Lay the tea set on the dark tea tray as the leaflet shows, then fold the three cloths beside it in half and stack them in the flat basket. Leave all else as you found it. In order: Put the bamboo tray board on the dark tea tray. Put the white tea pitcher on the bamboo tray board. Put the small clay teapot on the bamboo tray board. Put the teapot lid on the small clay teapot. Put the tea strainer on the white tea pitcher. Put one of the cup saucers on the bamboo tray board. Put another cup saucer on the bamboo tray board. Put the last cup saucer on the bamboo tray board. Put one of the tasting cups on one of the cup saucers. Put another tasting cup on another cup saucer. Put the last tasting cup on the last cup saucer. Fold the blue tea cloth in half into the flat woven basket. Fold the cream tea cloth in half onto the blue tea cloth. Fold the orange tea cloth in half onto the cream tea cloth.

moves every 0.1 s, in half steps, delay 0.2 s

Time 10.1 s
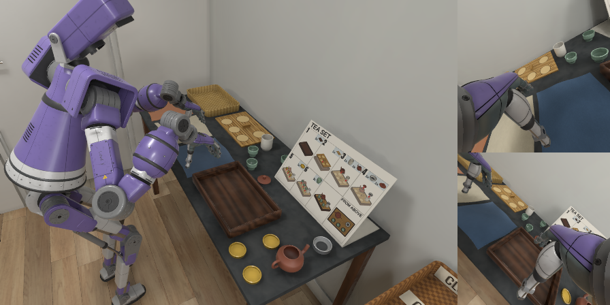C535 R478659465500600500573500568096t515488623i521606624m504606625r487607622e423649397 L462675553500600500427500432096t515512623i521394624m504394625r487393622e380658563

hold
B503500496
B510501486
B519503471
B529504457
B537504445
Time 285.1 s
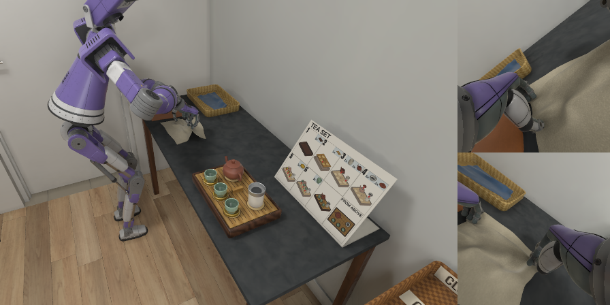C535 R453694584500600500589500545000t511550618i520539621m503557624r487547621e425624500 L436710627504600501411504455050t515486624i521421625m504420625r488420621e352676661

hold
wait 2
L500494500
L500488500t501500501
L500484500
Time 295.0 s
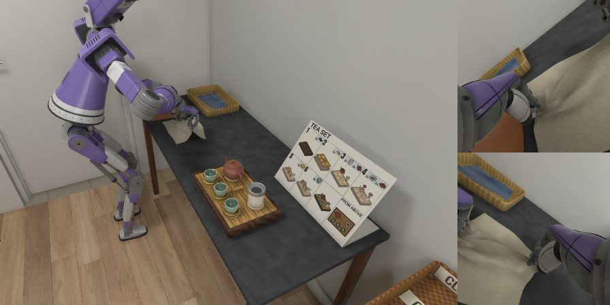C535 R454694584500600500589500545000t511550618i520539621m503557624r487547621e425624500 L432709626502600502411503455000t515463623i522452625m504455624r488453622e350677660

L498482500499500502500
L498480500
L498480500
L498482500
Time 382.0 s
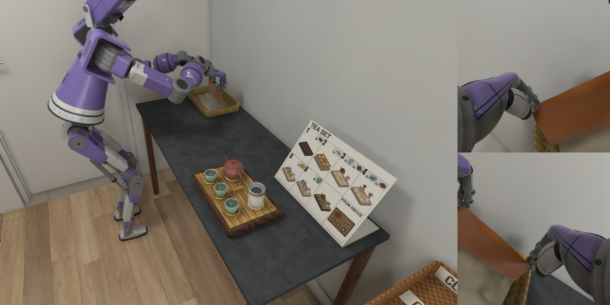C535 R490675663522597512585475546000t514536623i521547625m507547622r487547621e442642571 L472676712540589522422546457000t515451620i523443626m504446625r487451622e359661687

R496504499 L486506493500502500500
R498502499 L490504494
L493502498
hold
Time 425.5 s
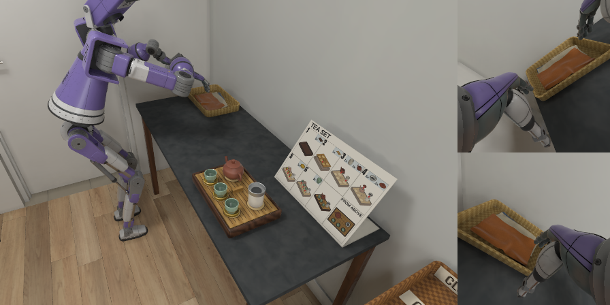C535 R456678653501600501589498545096t515490624i521604624m504604625r487604622e449631566 L414677696500600500411500454096t515512623i521394624m504393625r487393621e324656699

R494496485
R496498491499500502500
hold
hold
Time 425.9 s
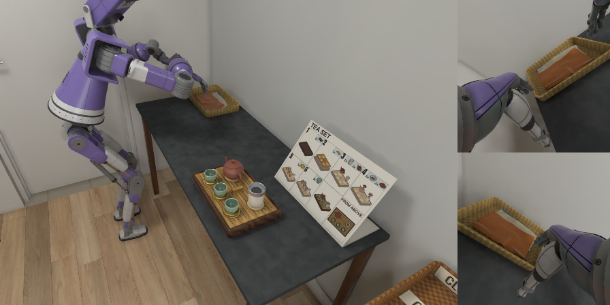C535 R453677648501600501589499545096t515490624i521604624m504604625r487604622e449631562 L414677696500600500411500454096t515512623i521394624m504393625r487393621e324656699

hold
R505500505t500507501i500491501m500494500r500495500 L506500500t500490501i500505501m500506500r501506500
R511502510t500513501i500486501m500489500r500489500e502492508 L513502501t500484501i500511501m500511500r501512500
R518506514499500502500t500513500i500486500m500488500r500488500 L519504503t500485501i500512501m500512500r500513500
R523508519t500510500i500488500m500488500r500488500 L526504506t500487500i500512500m500512500r500512500
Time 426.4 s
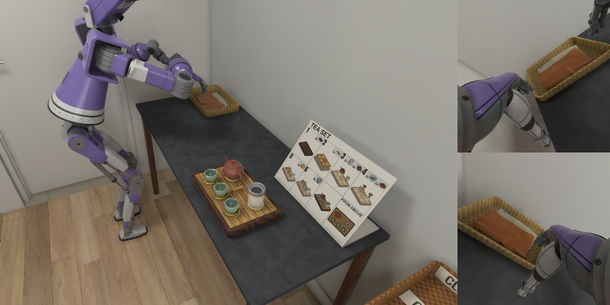C535 R454677648500600500589500545096t515491624i521602625m504603625r487603622e449631562 L415677696500600500411500454096t515511623i521396625m504394625r487394621e324656699

R526508522499500502500t500510500i500488500m500488500r500488500 L530504505t500487500i500511500m500512500r500513500
R528508522499500502500t500513500i500487500m500488500r500488500 L532504504t500487500i500511500m500512500r500513500
R529508524499500502500t500512500i500495500m500488500r500488500 L532506504t500487500i500511500m500512500r500512500
R531508523499500502500t500509500i500495500m500495500r500495500 L532506506t500489500i500511500m500512500r500512500
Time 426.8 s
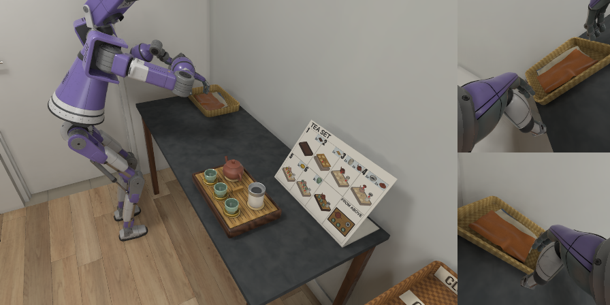C535 R458679652498600499589502545065t515506625i521584625m504587625r487588622e449630565 L420678697500600500411500454066t515492624i521412626m504410625r488411621e329658699

R529508524499500502500t500502500m500495500r500495500 L532504506t500492500i500512500m500512500r500511500
R528510522499500502500t500498500i500499500m500499500 L532504504t500498500i500503500m500501500r500504500
R528512522499500502500t500508498i500495499m500496499 L530506505t501484496i500510498m500505499r500504500
R528514520499500504500t500502500i500499500m500499500e498494523 L530506505t500499500i500503500m500504500
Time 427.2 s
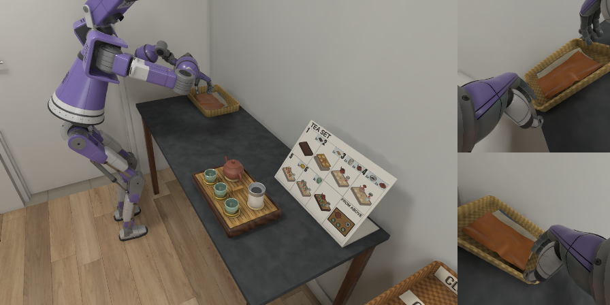C535 R465680657496600497589505545044t515518625i521576625m504577625r487578622e449630570 L427679698500600500411499454038t515478624i521425626m504425625r488426621e336658698

R528516520499500504500t500508499i500495500m500498500 L532506504t501490497i500509498m500506499
R527518518499500502500t500497501i500502501m500500501 L532508504t499507502i500499501m500501501
R525522517499500502500 L530512505m500501500
R527522516499500502500 L528514505
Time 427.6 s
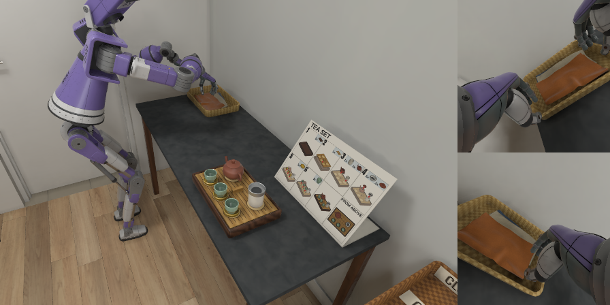C535 R471683661492600496589509545038t515521624i521573625m504575625r487575622e448629576 L434680699500600499411500454025t516471623i521432625m504430625r488430621e342659696

R527524516499500504500 L528516505m500501500
R525524517499500504500 L526518506502500500500
R522526513499500502500 L526520504
R517528512 L526518504
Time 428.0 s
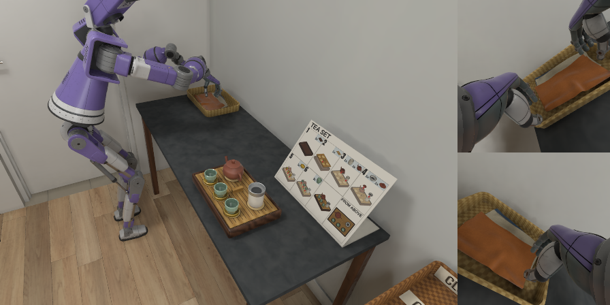C535 R476688665489599495588512545041t515519625i521575626m504575626r487575622e446630581 L440683700500600499411499454030t515476625i521431626m504431625r488430621e348659695

R513530509500500500500 L526518504
R507530504 L522518505
R502528500500500500500 L517516504
R500524500 L515514502
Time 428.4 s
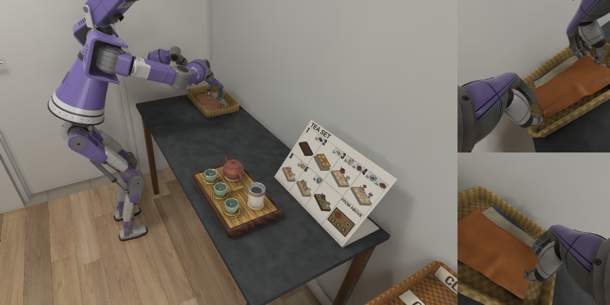C535 R480695667488599494588514545041t515519625i521575626m504575626r487575622e442632588 L447688701500600500411500454030t515476625i521431626m504431625r488430621e353660693

R500516500 L511508501
R500510500 L507506502
R500506500 L504504501
hold
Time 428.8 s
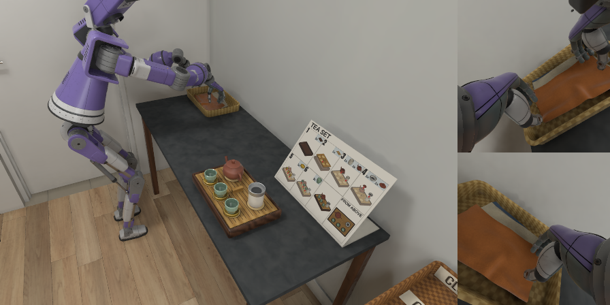C535 R481699667488599494588514545041t515519625i521575626m504575626r487575622e441634588 L450690702500600500411500454030t515476625i521431626m504431625r488430621e355660692

hold
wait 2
R500504500
R500508500
R500510500
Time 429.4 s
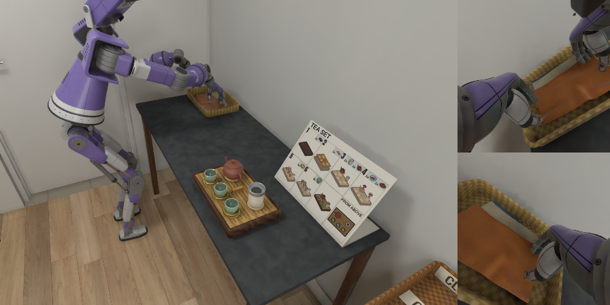C535 R481700667488599494588514545041t515519625i521575626m504575626r487575622e441634589 L450691702500600500411500454030t515476625i521431626m504431625r488430621e355660692

R500508500
R500508500
R500510500
R500510500
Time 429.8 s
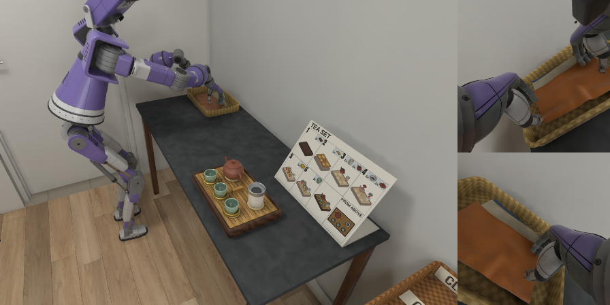C535 R481702667488599494588514545041t515519625i521575626m504575626r487575622e440635589 L450691702500600500411500454030t515476625i521431626m504431625r488430621e355660691

R500508500
R500508500
R500508500
R500510500
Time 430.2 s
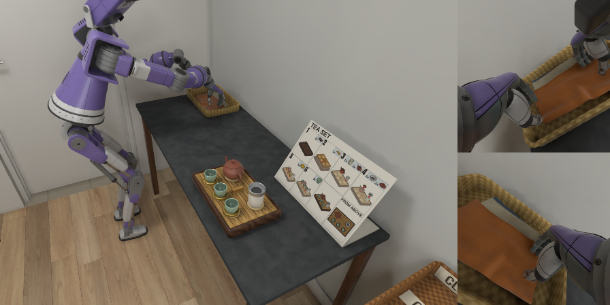C535 R481704667488599494588514545041t515519625i521575626m504575626r487575622e440636590 L450691702500600500411500454030t515476625i521431626m504431625r488430621e355660691

R500510500
R500510500
R501510498m500501500 L500500500
R500498500m500502500
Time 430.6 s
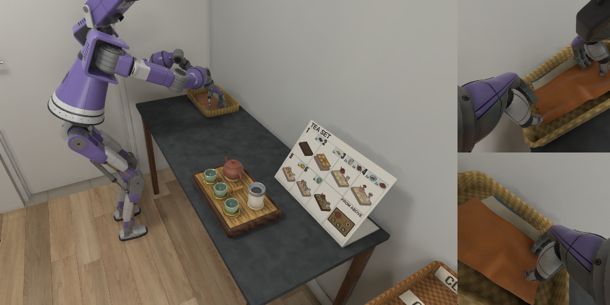C535 R481706667488599494588514545041t515519625i521575626m504574625r487575622e439636590 L450690702500600500411500454030t515476625i521431626m504431625r488430621e355660692

hold
hold
hold
R500500500
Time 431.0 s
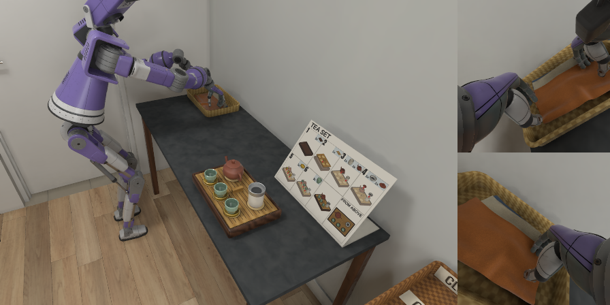C535 R481706667488599494588514545041t515519625i521575626m504575625r487575622e439636590 L450690702500600500411500454030t515476625i521431626m504431625r488430621e355660691

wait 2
R504500499
R506500500
R507500504
R510500506
R510500506
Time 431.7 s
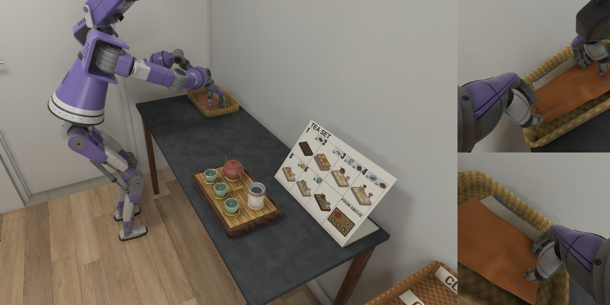C535 R481706667488599494588514545041t515519625i521575626m504575625r487575622e439636591 L450690702500600500411500454030t515476625i521431626m504431625r488430621e355660692

R509502504
R509502504
R509500504500502500500
R508500506
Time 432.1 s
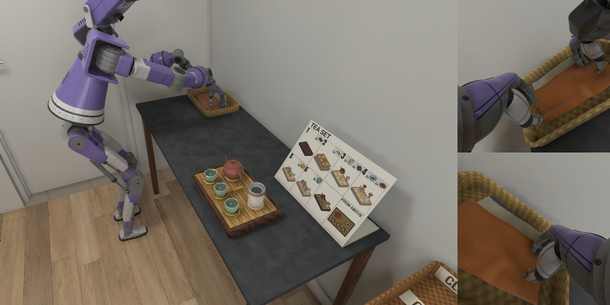C535 R483706668488599494588514545041t515519625i521575626m504575625r487575622e438636593 L450690702500600500411500454030t515476625i521431626m504431625r488430621e355660692

R507500504
R507500502i500500499
R505502503
Rm501500500
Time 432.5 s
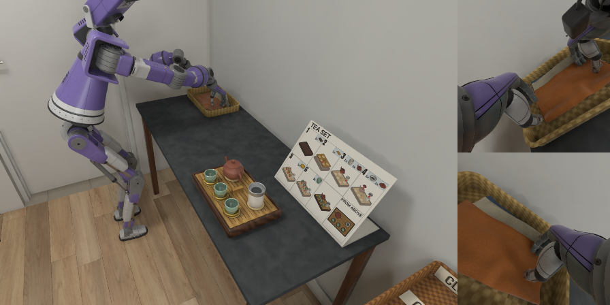C535 R485706669488599494588514544041t515519625i521575626m504575625r487575622e436635596 L450690702500600500411500454030t515476625i521431626m504431625r488430621e355660692

R500500500i500501500
hold
hold
hold
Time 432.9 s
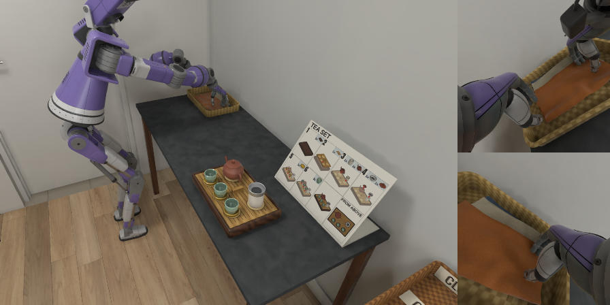C535 R486706670488599494588514545041t515519625i521574625m505575625r487575622e436634597 L450690702500600500411500454030t515476625i521431626m504431625r488430621e355660692

R500496500t500506499i500497500m499495500r500495500 L500502500
R500492500 L500506500
R498486500501500498500t500505500i500497501r500495500 L500508500
R498482500t500499500i500499500m500501500 L502510500501500498500
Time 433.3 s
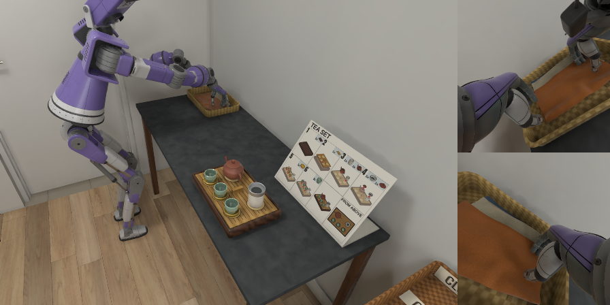C535 R486705669488599494588514544037t515521624i521573625m504573625r487573622e436634597 L450691702500600500411500454030t515476625i521431626m504431625r488430621e355660691

R498478499501498498500t500508499i500496500m500498500r500496500 L502512500
R495478495503498495500t500501500i500498500m500499500r501500500 L500512500
R491484490503500495500t500508498i500496499m500497499r500501500 L500512502501500498500
R486492485505500495500t500497500i501500500m500500501 L500512502
